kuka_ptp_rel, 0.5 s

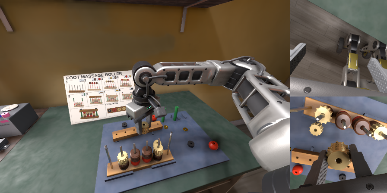R joints 101 50 -93 120 -81 91 55, 370 -175 914, 1 0 -100, -26 97 0, 38. L joints 110 74 -77 129 -64 111 -119, 289 281 1016, 0 0 -100, 0 -100 0, 110. Torso joints 320. Base. Camera 119 -43 1217, 76 -41 -51, -48 -88 0

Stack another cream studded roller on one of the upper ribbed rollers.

R: PTP_REL {A1 0.65, A2 0.70, A3 1.29, A4 6.71, A5 1.54, A6 0.15, A7 6.13}
R: GRIP(29.9)
